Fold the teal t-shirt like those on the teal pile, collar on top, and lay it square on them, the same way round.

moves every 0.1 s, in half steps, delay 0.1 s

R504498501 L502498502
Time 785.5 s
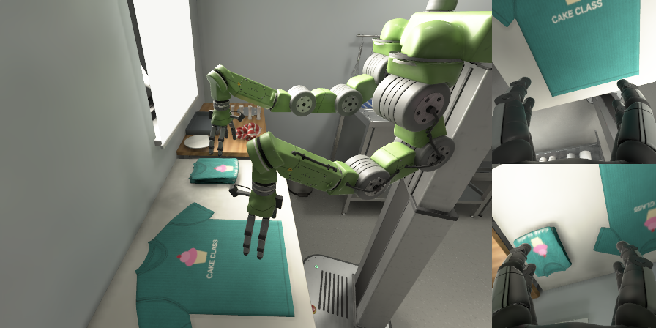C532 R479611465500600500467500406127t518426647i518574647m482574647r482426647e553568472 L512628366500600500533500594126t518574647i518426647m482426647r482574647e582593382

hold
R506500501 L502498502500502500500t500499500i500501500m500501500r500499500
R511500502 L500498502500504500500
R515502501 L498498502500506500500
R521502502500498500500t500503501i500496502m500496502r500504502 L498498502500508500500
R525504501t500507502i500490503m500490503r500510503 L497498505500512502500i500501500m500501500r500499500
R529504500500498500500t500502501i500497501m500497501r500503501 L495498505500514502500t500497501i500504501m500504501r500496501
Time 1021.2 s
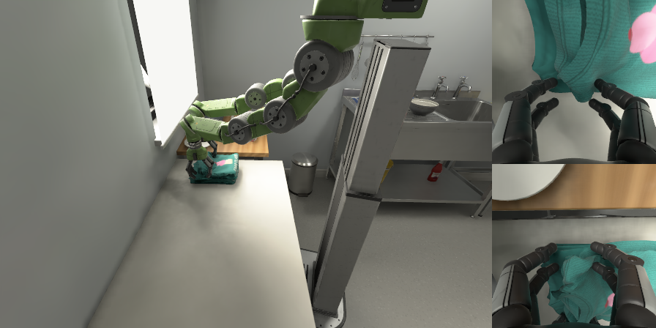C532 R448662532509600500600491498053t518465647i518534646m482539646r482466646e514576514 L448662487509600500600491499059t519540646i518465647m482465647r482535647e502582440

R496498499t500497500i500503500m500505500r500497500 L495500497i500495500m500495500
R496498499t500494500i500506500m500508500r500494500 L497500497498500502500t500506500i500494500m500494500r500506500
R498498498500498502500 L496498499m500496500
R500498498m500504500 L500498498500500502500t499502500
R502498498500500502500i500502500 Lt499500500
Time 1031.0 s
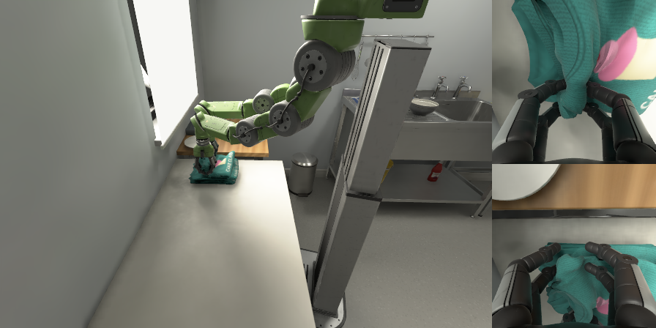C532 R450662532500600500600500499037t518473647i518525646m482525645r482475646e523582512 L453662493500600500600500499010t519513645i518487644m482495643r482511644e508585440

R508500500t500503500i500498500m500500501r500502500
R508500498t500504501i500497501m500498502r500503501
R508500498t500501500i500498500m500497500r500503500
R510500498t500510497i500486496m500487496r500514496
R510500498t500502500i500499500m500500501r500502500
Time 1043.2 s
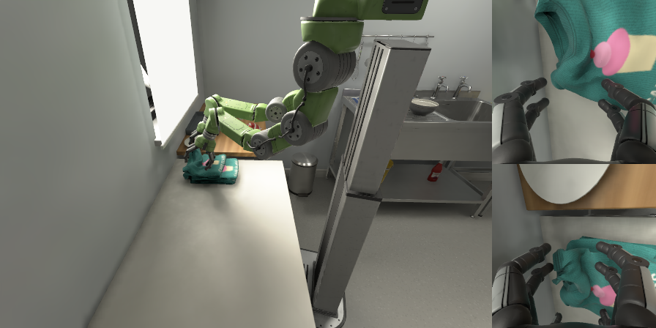C532 R440650533463593500593537499068t518458647i518542647m482543647r482457647e538590509 L444650492457590501590543499082t519549646i518451646m482451646r482549646e521594434

R502498498 L502498498
R502498498500500500500
hold
R502498500
hold
hold
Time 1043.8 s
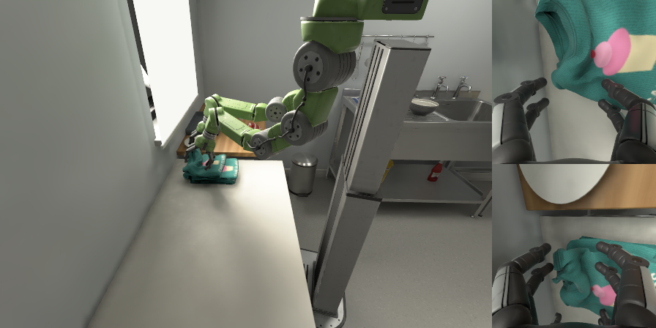C532 R441650533464593500593536499068t518458647i518542647m482543647r482457647e537590509 L444649492457590501590543499082t519549646i518451646m482451646r482549646e521594434

L502498498
Rm500499500r500501500 Lt500499500i500501500
R503496497 L502496498
R505492497t500502500i500497500m500497500r500503500 L503494497500500498500i500503500m500503500r500497500
R505490497500500498500t500506499i500491499m500491499r500509499 L505490497t500494500i500510500m500510500r500490500
R508486498t500501500i500498500m500498500r500502500 L507488496501500496500t500497500i500503500m500504500r500496500
R510484498502500498500t500507499i500491499m500490499r500510499 L509486496501500494500t500492500i500511500m500511500r500488500
R514482497501500496500t500501500i500501500m500501500r500500501 L511482494501502494500t500501500i500501500m500501500r500499500
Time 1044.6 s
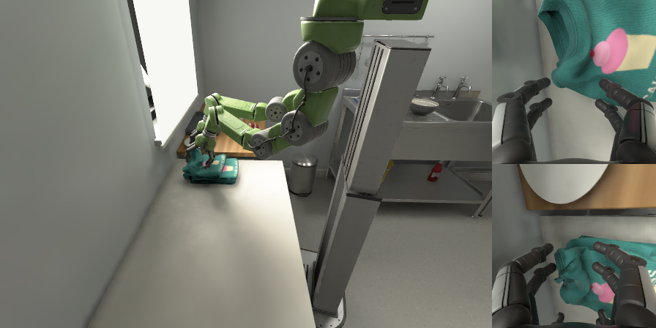C532 R442648532465594500594535499060t518461646i518537646m482537646r482462646e538590509 L444648492459591501591541499072t519545646i518457646m482457646r482543646e521593433

R516480497m500501500 L513482493499502494500t500499500i500503500m500503500r500497500
R520484498499502496500t500500501i500499500m500499500r500501500 L517486492498500492500t500491500i500512499m500512499r500488499
R526490496501502494500t500502501i500500501m500499501r500501500 L521490493500500492500t500498500i500501500m500501500r500499500
R528494496501502494500t501500500i500499500m500499500 L527494490500500492500t500495500i500501500m500501500r500499500
R536500494501500494500t500506499i500491499m500492499r500509499 L530500489500500492500
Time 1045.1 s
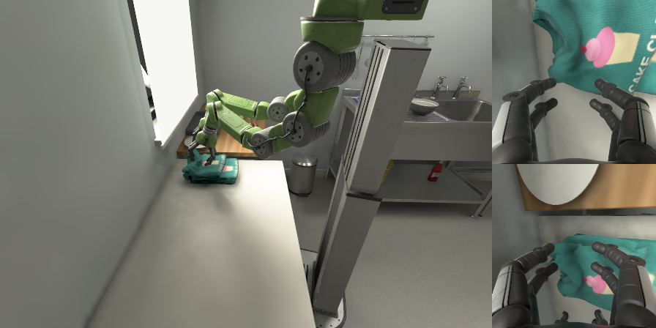C532 R446645532468595501595532498056t518464647i518535646m482535646r482465647e540589509 L448645491465593501593535498055t519538646i518466646m482466646r482533646e522593433

R540502495499500494500t500503500i500498500m500498500r500502500 L534502488500500492500t500499500i500502500m500502500r500498500
R548504496499500494500t500506499i500493499m500493499r500507499 L539504490500502492500t500494500i500511499m500511499r500489499
R550506495501500494500t500511498i500485497m500485497r500515497 L543506489498502492500t500498500i500502500m500502500r500498500
R552508495501500494500t500502500i500497500m500497500r500503500 L545508488499500494500t500496500i500505500m500505500r500495500
R550510493501502494500t500505500i500493499m500493499r500507499 L545510488501500494500t500488498i500515497m500515497r500485497
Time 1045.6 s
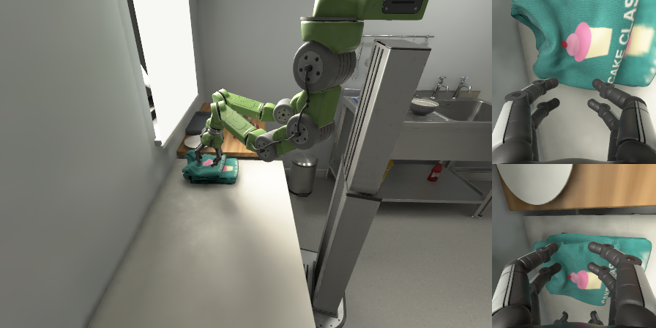C532 R456646531473596501596527498040t518471646i518527645m482527645r482474646e547591507 L457646488471596501596529497048t519534646i518470646m482470646r482530646e525594429

R550512493499502494500t500497502i500507502m500507502r500493502 L543512489500500492500t500496500i500501500m500501500r500499500
R546512494499500494500t500499501i500504501m500504501r500496501 L539512492500500492500t500493499i500510498m500510498r500491498
R542512497501500494500 L533512493498502492500t500501501i500495502m500495502r500505502
R534514497501500494500t500501500i500500501m500499500r500500501 L529514494498502492500i500499501m500499501r500501501
R524514497501502494500i500499500r500501500 L521514493501500494500t500497500i500504500m500503500r500496500
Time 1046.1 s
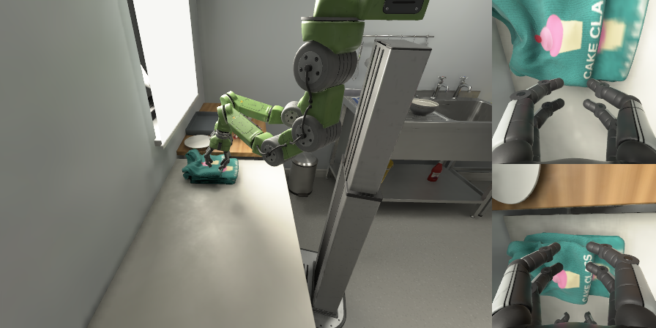C532 R468649530477597501597523497039t518472647i518527646m482527646r482473646e555594504 L467649486477597501597523497033t519526646i518477645m482477645r482523645e530596426

R516516499 L515516495501500494500t500499501i500499501m500499501r500501501
R510516498499500496500t500501500 L508516498t500497500i500503500m500503500r500497500
R506520499 L506520499t500501501i500497501m500497501r500503501
R504522499500500500500 L504522499t500501500
R506524499 L504524499
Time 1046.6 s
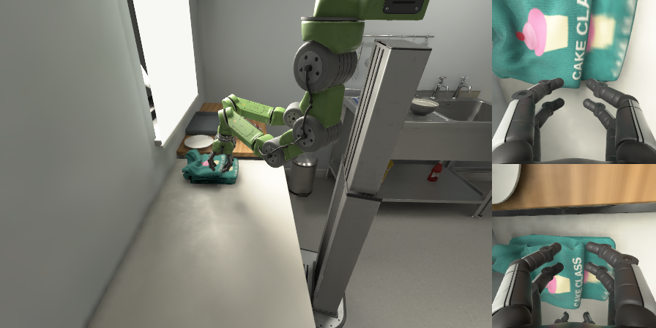C532 R472654530481598501598519496036t518474647i518526646m482526646r482474647e557595504 L471654485481598501598519496033t519525647i518476647m482476646r482524646e531597425

R503522497 L504524499
R503522497 L503524497
R503520497 L503520497
R502516500 L502516498
R502514500 L502514498
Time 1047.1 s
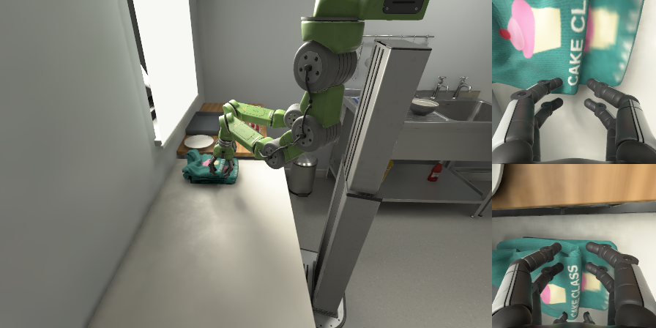C532 R473660530481598501598519496036t518474647i518526646m482526646r482474647e558596504 L471659486481598501598519496035t519526647i518475647m482474647r482525647e531598425

R500510500 L502510500
R502506498 L502506500
R502502498 Li500499500
hold
hold
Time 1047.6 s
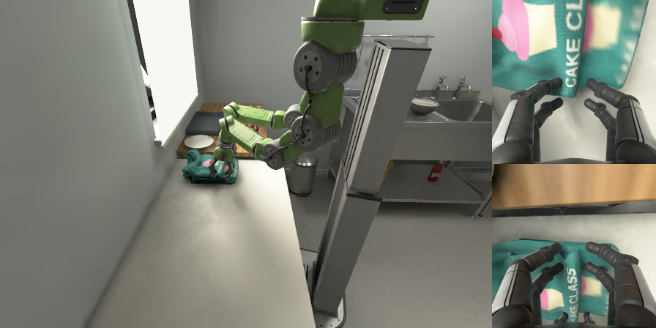C532 R473662530481598501598519496036t518474647i518526646m482526646r482474646e558597504 L471662486481598501598519496036t519526647i518474647m482474647r482525647e531598424

Rt500501500i500499500r500501500 Lt500498499i500503499m500503499r500497499
Rt500507498i500491498m500492498r500509498 L500500498t500493498i500511497m500510497r500490497
Rt500502500i500498500m500499500r500502500 Lt500498499i500503499m500503499r500497499
Rt500505499i500494499m500494499r500506499 Lt500493498i500510497m500510497r500490497
Rt500509497i500487496m500487496r500514496 Lt500501502i500499502m500498502r500502502
R502500498t500499501i500501501m500501501r500500501 Lt500499500i500503500m500502500r500498500
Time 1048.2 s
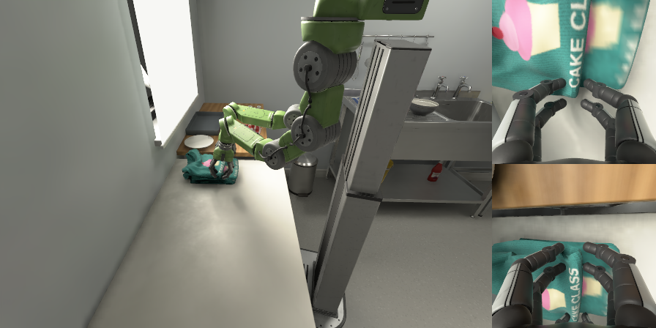C532 R473662530481598501598519496021t518481645i518518645m482519645r482481645e558597504 L471662485481598501598519496022t519520645i518482645m482483644r482517644e531598424

R500500498t500505499i500493499m500493499r500508498 Lt500492498i500513496m500512496r500488496
Rt500496502i500506503m500505503r500495502 L500500498t500500501i500498501m500498501r500502501
Rr500495502 Li500495502
Rr500493502 Li500490503
Rr500495501 L502498500i500492502
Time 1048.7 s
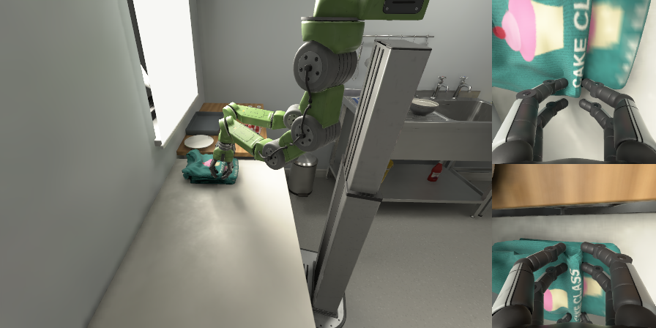C532 R472662530481598501598519496023t518480646i518519646m482520647r482481646e557597504 L471662485481598501598519496022t519520647i518482646m482482646r482518646e531598425

Rt500501499i500497499m500497499r500502499 Lt500497499i500502500m500503499r500497499
Rt500506498i500490497m500490497r500511497 L500498498t500492497i500511497m500511497r500489497
Rt500501500i500497499m500497499r500503499 L500500498t500498499i500503499m500502499r500498499
Rt500506499i500490497m500490497r500510497 Lt500494498i500507497m500507498r500493498
Rt500499501i500504501m500503501r500499501 Lt500492498i500511496m500510497r500490497
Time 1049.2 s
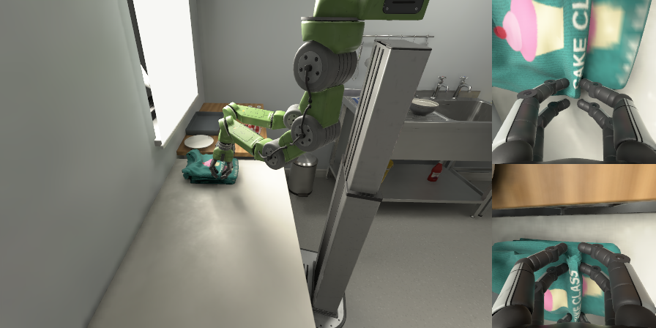C532 R472662530481598501598519496015t518483645i518514645m482515645r482483645e557597504 L471662485481598501598519496015t519516645i518485645m482486645r482514645e531598425

Rt500502499i500497499m500496499r500505499 Lt500493498i500509497m500509497r500491497
R502500500t500499501i500504502m500502501r500499501 Lt500490496i500515494m500514494r500487494
Rt500502500i500497500m500496499r500504499 L500498498t500491497i500513495r500490496
Rt500508497i500488496m500487495r500513495 Lt500494498i500509497m500505498r500494498
R500500498t500515494i500478490m500478490r500523490 Lt500497499i500505499m500501500r500498500
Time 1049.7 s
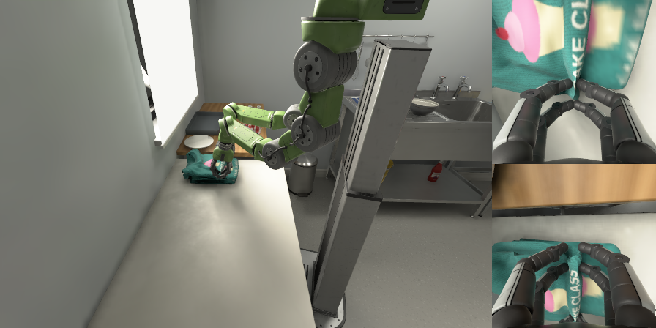C532 R472662530480598501598520496008t518487645i518511645m482512645r482485645e557597504 L470662485481598501598519496004t519510644i518490644m482494642r482506642e531598425

Rt500499501i500501501m500501501r500501500 Lt500498500i500502500m500499501r500500501
Rt500501500i500499500m500495499r500508497 Lt500495499i500508498m500505499r500495499
Rt500495503i500506504m500504503r500500501 L500500498t500491497i500513495m500510496r500490496
Rt500503499i500495498m500492497r500509497 Li500512495m500510496r500491496
Rt500497502i500507503m500504502r500497501 Lt500493498i500509497m500506498r500494498
Rt500502500i500498500m500495499r500505499 Lt500493497i500510496m500507497r500493497
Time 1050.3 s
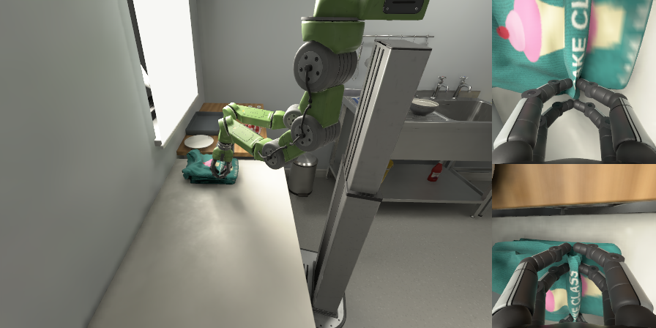C532 R472662530480598501598520496002t518489645i518507644m482511645r482487646e557597504 L470662485481598501598519496003t519510645i518491645m482494643r482506643e531598425

Rt500498502i500505503m500503502r500498501 Lt500487494i500518492m500515493r500485493
R500500498t500503499i500496499m500494498r500506498 L500502500t500486493i500519491m500516492r500484492
Rt500511495i500484492m500482492r500519492 Lt500487494m500515493r500485493
Rt500500501i500502501m500498500r500503501 L500500498i500517492m500514493r500486493
R500500500t500503500i500496499m500493498r500507498 Lt500488495i500516493m500513494r500487494
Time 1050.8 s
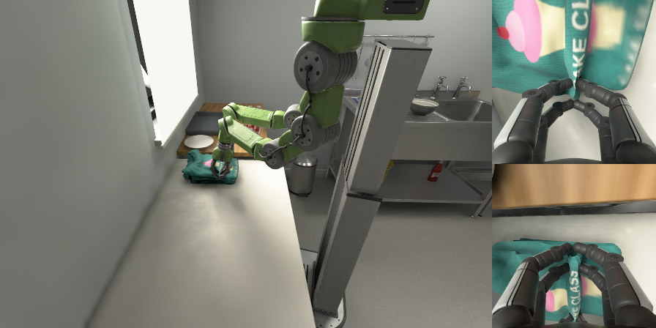C532 R472662530480598501598520496000t518492645i518505644m482510645r482487645e557597504 L470662486481598501598519496003t519510645i518491645m482494643r482505644e530598425

Rt500498502i500506503m500503502r500498501 Li500515493m500512494r500488494
Rm500500501r500503500 Lt500489495
Rt500501500i500500501m500501500r500501500 Lt500486493i500519491m500516492r500484492
Rt500505500i500496500r500501500 Lt500477487i500530481m500527483r500473483
Ri500495500r500499500 Lt500473484i500536476m500532478r500468478
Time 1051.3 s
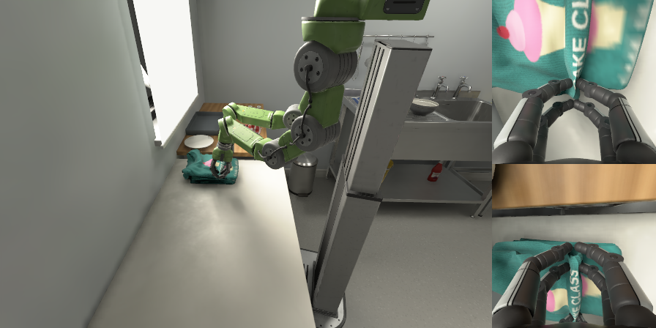C532 R472662530480598501598520496001t518491646i518508647m482513647r482487647e557597504 L470662485481598501598519496002t519510646i518491645m482495644r482505644e530598425

Rt500504500i500495500m500499500 Lm500532477r500468477
Rt500506500i500494500m500499500 Lr500468477
Ri500493499m500499500 L500502498
Rt500506497i500491496m500493498r500506498
Rt500515491i500476487m500479491r500521491
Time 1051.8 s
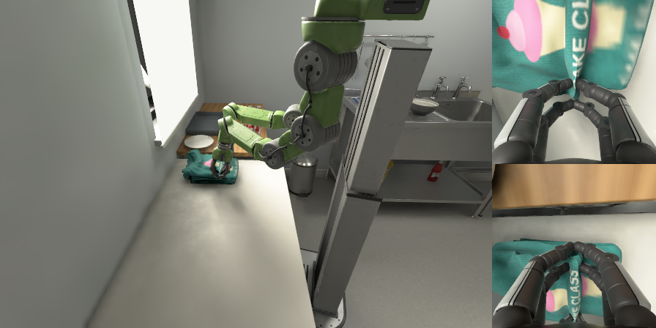C532 R472662530481598501598520496000t518495649i518507649m482513647r482486647e557597504 L470662485481598501598519496001t519509645i518491645m482495643r482505643e530598425

Rt500525484i500463475m500466481r500534481
Rt500531479i500456466m500461473r500541473
hold
Ri500457466
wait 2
L502500500
R504498499 L502498500
R506494499 L506494499
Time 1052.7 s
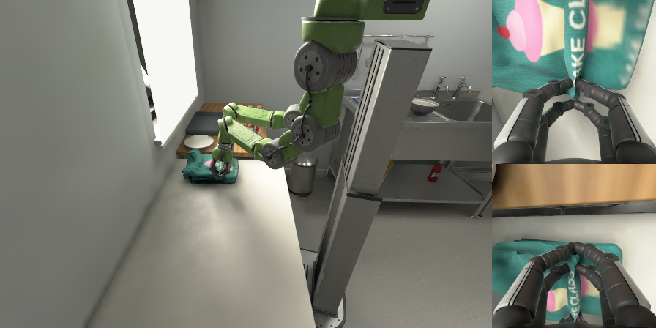C532 R472662530480598501598520496000t518496647i518505648m482507645r482489646e557597504 L470662486481598501598519496001t519509645i518491645m482495643r482505643e530598425

R508492498 L508492498
R510490500 L510490500
R512490499 L513490501
R515492501 L516494501
R516496501 L518498500
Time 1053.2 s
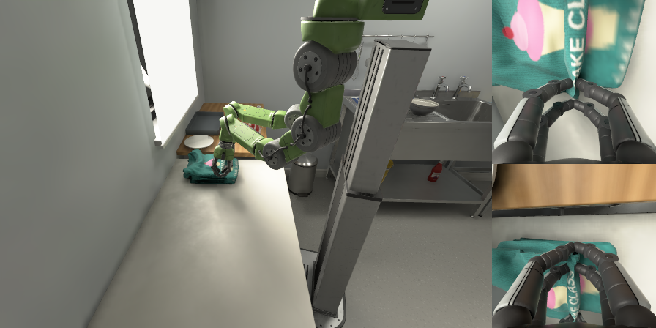C532 R474661530480598501598520496000t518496647i518505648m482507645r482489646e559597504 L472660486481598501598519496001t519509645i518491645m482495643r482505643e531598424

R516500501 L518498498
R516500499 L516498501
R516500501 L516500501
R518498500 L518500500
R518498500 L520498500
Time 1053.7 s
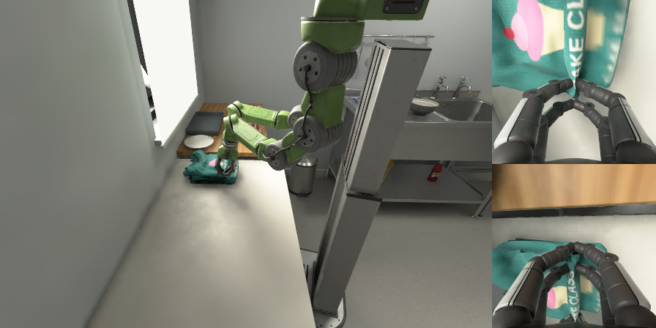C532 R478661531480598501598520496000t518496647i518505648m482507645r482489646e562597503 L476660486481598501598519496001t519509645i518491645m482495643r482505643e533598423

R520498500 L520498500
R520498500 L520498500
R522498499 L522500499
R522500499 L522500499
R520500500 L520500500
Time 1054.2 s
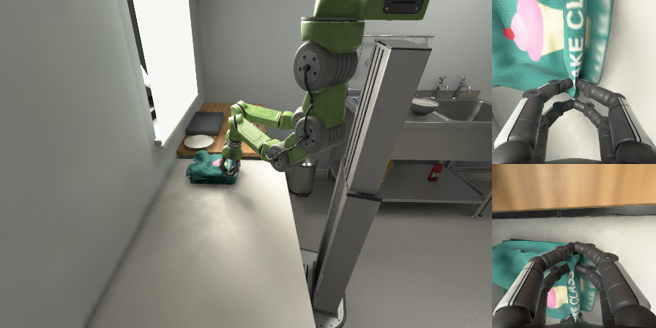C532 R483660531480598501598520496000t518496647i518505648m482507645r482489646e567597501 L482660486481598501598519496001t519509645i518491645m482495643r482505643e536599421

R518500500 L518500500
R515498501 L514498499
R510498500 L510498500
R506500499
R504500499 L504500499
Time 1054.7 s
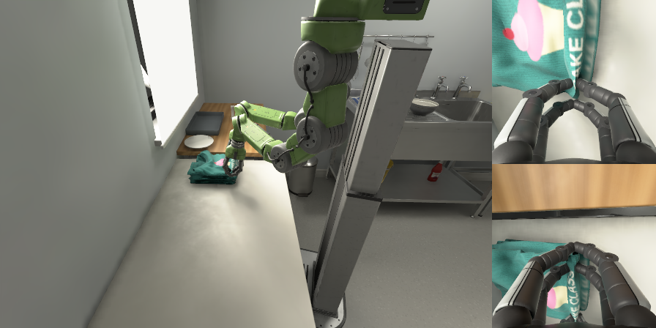C532 R486661531480598501598520496000t518496647i518505648m482507645r482489646e569597500 L485660487481598501598519496001t519509645i518491645m482495643r482505643e537599420

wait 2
R502498498
hold
L503498497
R504498499 L505500497
R506500499500498500500 L508500498500498500500
R506500499500496500500 L510500498500496500500
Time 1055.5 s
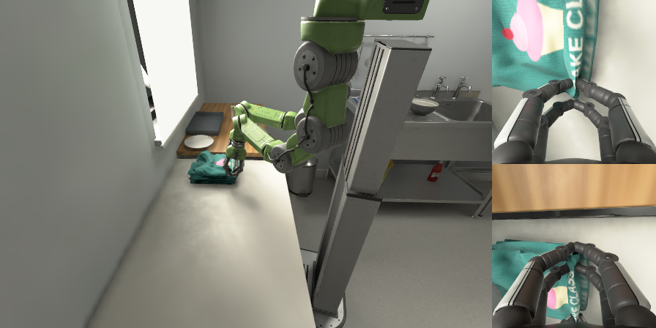C532 R487661531481598501598519496000t518496647i518505648m482507645r482489646e570597500 L485660487481598501598519496001t519509645i518491645m482495643r482505643e538599420

R506500499 L512500497
R506500499500496500500 L514502497500496500500
R505500497 L512502499
R505500497500498500500 L512500497500498500500
R506500499500498500500 L510500498500498500500
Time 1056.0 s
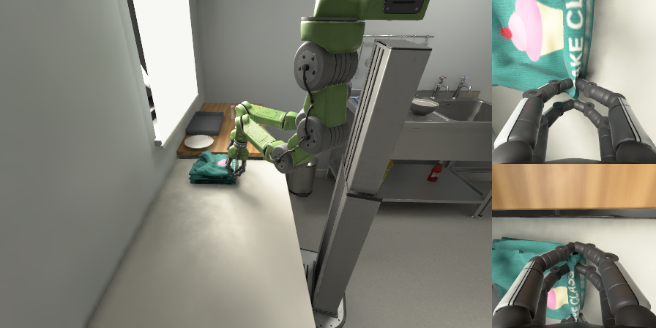C532 R488661531481598500598519499000t518496647i518505648m482507645r482489646e571597500 L488661487481598500598519499001t519509645i518491645m482495643r482505643e539599420

Ri500458467m500464475r500539474 Lm500532478r500468478
Rt500517488i500471479m500476485r500528484 L504498499t500484490i500524485m500520487r500480487
R502498498t500493498i500500495m500501498r500503497 Lt500505498i500499498m500495499r500505499
Rt500476500i500522499m500521501r500483501 Lt500520501i500481502m500477503r500523503
Rt500477501i500526501m500524502r500480501 Lt500522502i500476503m500475504r500525504
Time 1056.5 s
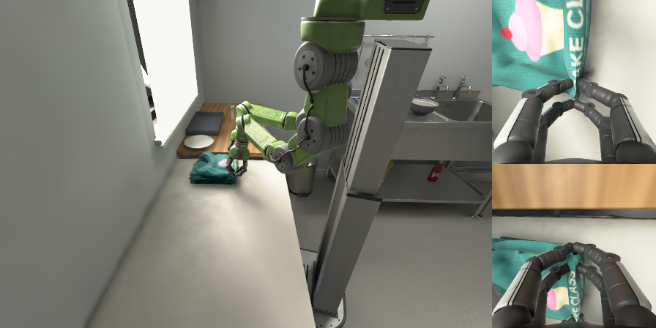C532 R488661531481598500598519500003t518488645i518507645m482512645r482486645e571597500 L489661486481598500598519500011t519515645i518489644m482490643r482510643e539599419

Rt500481501i500523502m500524501r500478501 Lt500518502i500477502r500521503
Rm500510500r500490500 Lt500506501i500490501r500510501
Rt500497500m500502500r500498500 Li500498500
Rm500498500
R502498500 Lt500499500
L504498499
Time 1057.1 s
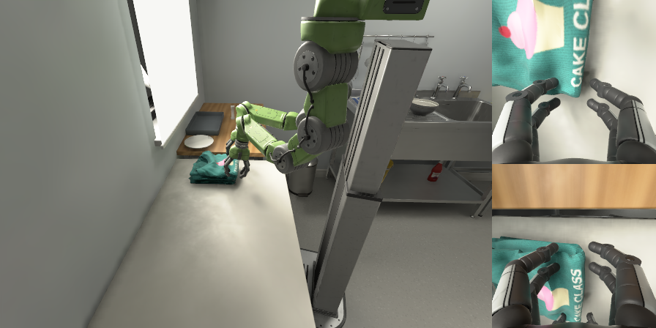C532 R488661531481598500598519500045t518469646i518530647m482531646r482469647e571597500 L489661486481598500598519500046t519531647i518469647m482470647r482530647e539599419

hold
R503496497
L502498498
hold
R502498500
L504498499
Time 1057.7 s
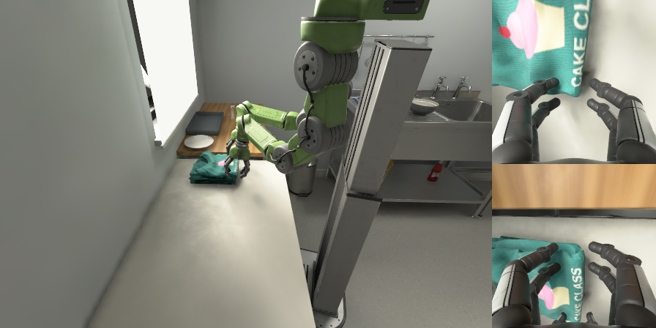C532 R489661531481598500598519500045t518469646i518530647m482531646r482469647e571597500 L489661486481598500598519500045t519531647i518469647m482470647r482530647e539599419

hold
R504498499
L502498498
R503496497
L503496497
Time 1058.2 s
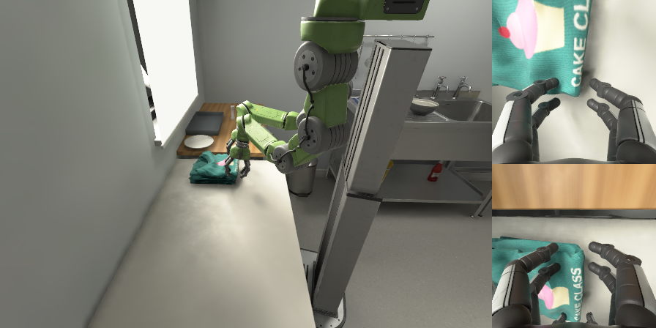C532 R489661531481598500598519500045t518469646i518530647m482531646r482469647e572597499 L490660486481598500598519500045t519531647i518469647m482470647r482530647e539599419

hold
hold
hold
R502494500 L502496500
R502490500 L502490500
R502480500 L502478498
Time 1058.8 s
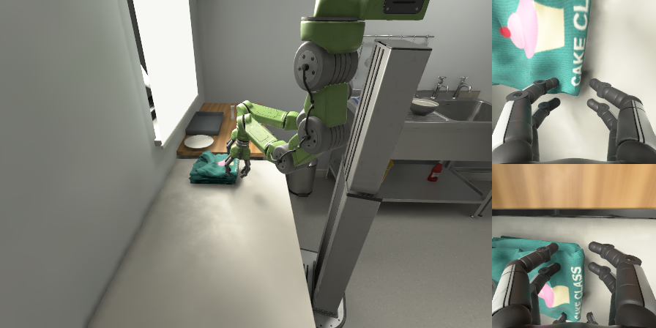C532 R489659531481598500598519500045t518469646i518530647m482531646r482469647e572597499 L490659487481598500598519500045t519531647i518469647m482470647r482530647e539599419

R502474498 L501470496
R502466500 L501466494
R502464500 L500464492
R502464500 L500464490
R502464500 L497464488
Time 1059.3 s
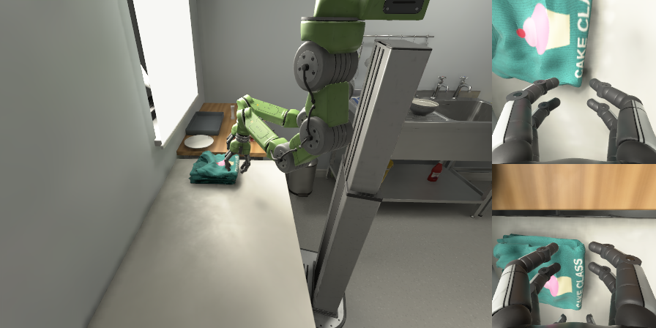C532 R489652531480598500598520500045t518469646i518530647m482531646r482469647e572595499 L490651485481598500598519500045t519531647i518469647m482470647r482530647e540597418

R502464502 L497464486
R503464503 L496466482
R503466503 L496468482
R503468503 L494472481
R503476503 L497478484
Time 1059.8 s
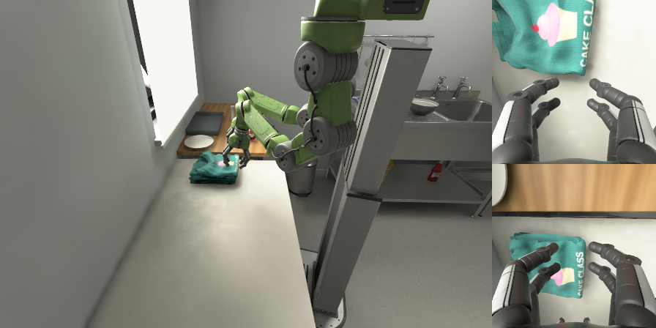C532 R490644532480598500598520500045t518469646i518530647m482531646r482469647e571594500 L489643482481598500598519500045t519531647i518469647m482470647r482530647e540596417

R502486502 L498486490
hold
R502496500
hold
L502498498
hold
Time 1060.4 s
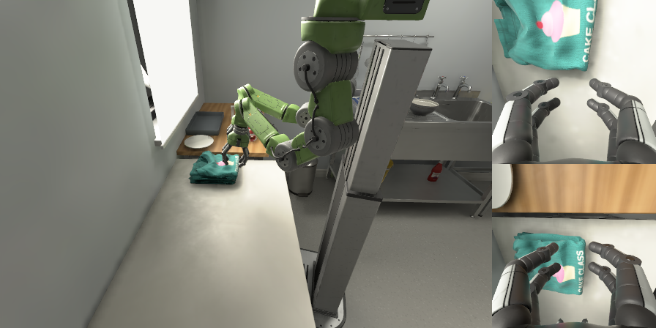C532 R490641533481598500598519500045t518469646i518530647m482531646r482469647e571593500 L488641480481598500598519500045t519531647i518469647m482470647r482530647e540595416

R495500497 L498498498
R489500498t500501500i500499500m500498500r500501500 L490500500t500498500i500501500m500502500r500499500
R479498498t500503499i500494499m500495499r500505499 L480500504t500499500m500501500
R469498499502500498500t500502500i500498500m500498500r500502500 L471500506500500498500t500498500i500502500m500502500r500498500
R457498499t500503499i500495499m500496499r500505499 L459498509502500498500
R449500499500500498500t500508499i500490498m500490498r500511498 L451500509502500498500t500497500i500503500m500502500r500497500
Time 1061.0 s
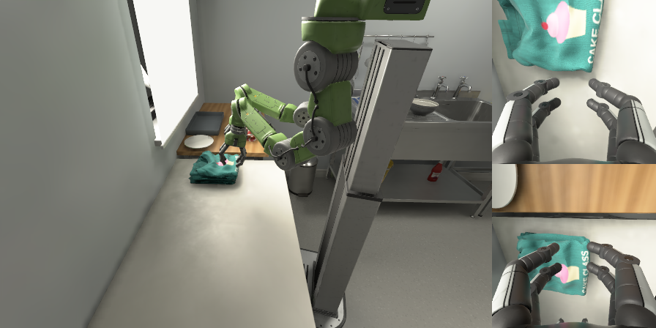C532 R486641533481598500598519500040t518471646i518527646m482528646r482472646e567592502 L484641481481598500598519500043t519529647i518470647m482471647r482529647e538594418

R444500498499500496500t500500501i500499500m500499500r500501500 L445500512502500498500t500496499i500505499m500505499r500495499
R442500496t500505500i500492499m500493499r500507499 L443500512499502496500t500492498i500510498m500511497r500490498
R442498496502502498500t500499501i500504502m500503502r500496502 L443500510t500498500i500501500m500502500r500499500
R444500498502502498500t500501500i500502501m500500501r500499501e469492507 L445500510502502498500t500495499i500506499m500506499r500494499e459494529
R447500499500502498500i500503501e444484514 L447502510502502498500t500501501i500499501m500497501r500502501e477498515
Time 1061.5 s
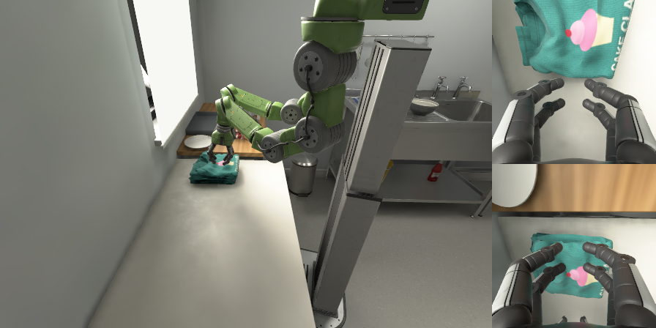C532 R471642533485599500599515500029t518476646i518521646m482522645r482479646e553591506 L470642484485599500599515499029t519523646i518478646m482479645r482522646e529592426

R450502497499502496500t500502500i500499500m500499500r500501500 L449502509t500499501i500501501m500500501r500500501
R451500498t500503499i500494498m500495499r500506498 L453502508499500496500t500499500i500502500m500503500r500497500
R454504498502500498500t500501500i500498500m500499500r500502500 L454502506499500496500t500499500i500501500m500501500r500499500
R459506499499500496500t500502499i500496499m500496499r500504499 L457504507502502498500t500496499i500505499m500505499r500495499
R463506498499502496500t500508498i500489497m500489497r500511497 L458506505502502498500t500500501i500500501m500499500r500501500
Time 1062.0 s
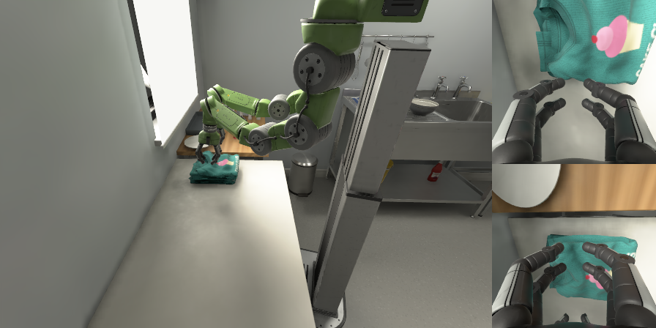C532 R458643533488599500599512498026t518478646i518520646m482521646r482480646e539587509 L457643487488599500599512498026t519521646i518479646m482480646r482521646e518588433

R465510499502502498500t500500501i500499500m500499500r500501500 L462510504501500496500
R467514499502500498500t500505499i500493498m500493498r500507498 L464516504501500496500m500498501
R471520498499500496500t500496501i500507502m500506502r500493502 L468520505501500496500i500499500
R475522497499500496500t500498501 L474522504t500500499
R483520498 L480520500500500498500
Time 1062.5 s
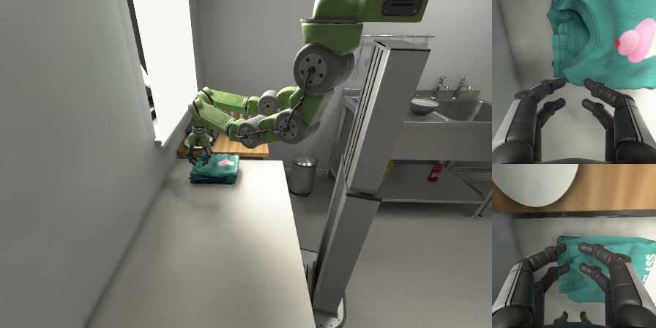C532 R449647533492600500600508498017t518482645i518515645m482515644r482485644e528583511 L447647489493600500600507498026t519521647i518479647m482479647r482521646e509584438

R487516499502500500500r500497501 L485516499
R494510499500500500500 L492510500502500500500
R498504498500500500500 L498506498502500500500
L500502498
hold
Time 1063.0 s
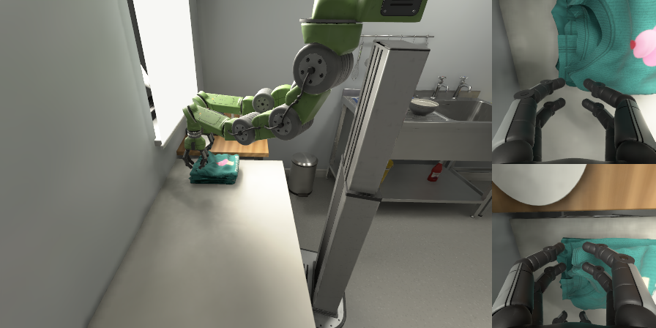C532 R445651533494600500600506498026t518479647i518521646m482521646r482479646e523581512 L443651489495600500600505498026t519521646i518479647m482479647r482521646e505582439

hold
hold
R502502500 L502500498
R502504500 L502504498
R502508500 L502510498
R502512500 L500514498
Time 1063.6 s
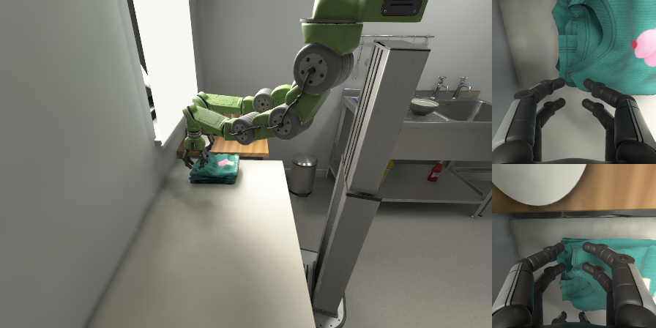C532 R445652533494600500600506498026t518479647i518521646m482521646r482479646e523581512 L442651489494600500600506498026t519521646i518479647m482479647r482521646e505582439

R504516499 L500520500
R502518500 L500522500
R504520499 L500520500
R504520499 L502520498
R504516499 L502520498
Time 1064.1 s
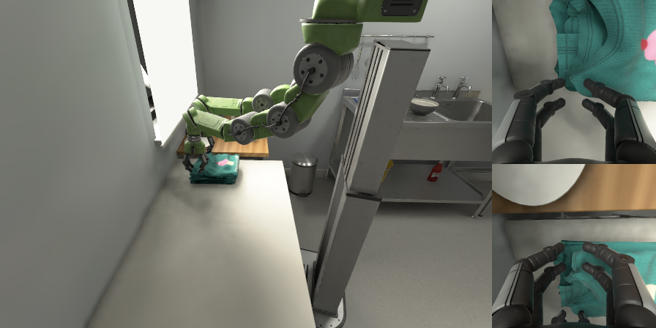C532 R445656533494600500600506498026t518479647i518521646m482521646r482479646e523582512 L442657490495600500600505498026t519521646i518479647m482479647r482521646e504582440

R502514500 L502518498
R502510500 L500512498
R502506500 L502508498
hold
Rt500502500i500498500m500498500r500502500 Lt500498501i500502500m500502500r500498501
